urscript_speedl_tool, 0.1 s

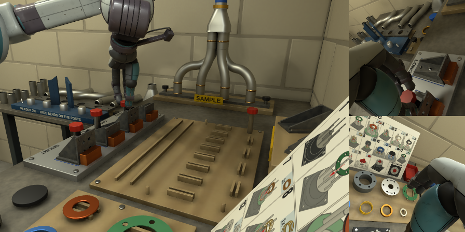R -342 -27 209, 0 100 0, 70 0 -71, 119, tips 21 -14 152, 30 130 154, 6 130 155. L -137 199 707, -1 100 0, 46 1 -89, 22, tips 22 -36 153, 34 -78 154, 8 -79 154. Base. Camera 295, 1 33 94, 100 -2 0

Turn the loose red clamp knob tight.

speedl(in_tool([0.000, 0.000, 0.000, 0.00, 0.00, 0.00]), a=5) # right
rq_move(0) # right
set_thumb([0.000, 0.000, 0.000]) # right
set_index([0.000, 0.000, 0.000]) # right
set_middle([0.000, 0.000, 0.000]) # right
speedl(in_tool([-0.001, 0.003, -0.023, -0.05, 0.01, -1.18]), a=5) # left
rq_move(208) # left
set_thumb([0.000, 0.010, 0.001]) # left
set_index([0.000, 0.000, 0.000]) # left
set_middle([0.003, -0.011, 0.003]) # left
set_base([0.000, 0.000, 0.00])
